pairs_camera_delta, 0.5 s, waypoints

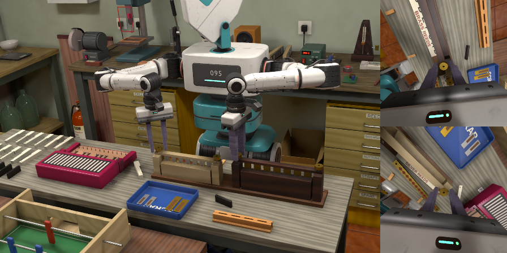R -118 79 1765, 8 91 41, -97 16 -16, 38. L 166 96 1628, 7 91 41, -56 38 -74, 38. Base. Camera 906, -8 -91 -41

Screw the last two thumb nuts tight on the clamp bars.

R: position x=+0 y=+0 z=-1 rotation rx=-1.6 ry=-19.9 rz=-8.9 grip=-38 | L: position x=-1 y=+0 z=+0 rotation rx=-1.6 ry=-20.0 rz=-8.7 grip=-38 | base forward=+0 left=+0 turn_left=+0.0
